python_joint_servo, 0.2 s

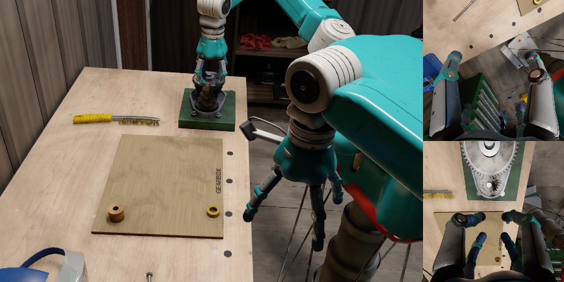R joints 100 103 -92 127 -72 84 105, 329 -398 1063, 0 0 -100, -45 89 0, 41, tips 0 -27 123, 27 0 123, 0 28 123, -27 0 123. L joints 104 69 -67 109 -63 102 -24, 389 229 1183, 0 0 -100, 0 -100 0, 126, tips 0 73 123, 73 0 123, 0 -73 123, -73 0 123. Torso joints 461. Camera 655 617 1628, -26 -76 -59, -96 28 5
right.servo_j([1.746, 1.801, -1.599, 2.225, -1.261, 1.468, 1.836])
right.gripper.move(0.041)
right.move_thumb(0.000, -0.027, 0.123)
right.move_index(0.027, 0.000, 0.123)
right.move_middle(0.000, 0.028, 0.123)
right.move_ring(-0.027, 0.000, 0.123)
left.servo_j([1.808, 1.198, -1.174, 1.894, -1.095, 1.780, -0.410])
left.gripper.move(0.126)
left.move_thumb(0.000, 0.073, 0.123)
left.move_index(0.073, 0.000, 0.123)
left.move_middle(0.000, -0.073, 0.123)
left.move_ring(-0.073, 0.000, 0.123)
torso.move(0.461)

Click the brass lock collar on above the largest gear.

right.servo_j([1.782, 1.643, -1.627, 2.247, -1.269, 1.413, 2.000])
right.move_index(0.028, 0.000, 0.123)
right.move_middle(0.000, 0.027, 0.124)
left.servo_j([1.809, 1.198, -1.174, 1.892, -1.093, 1.782, -0.411])
torso.move(0.460)
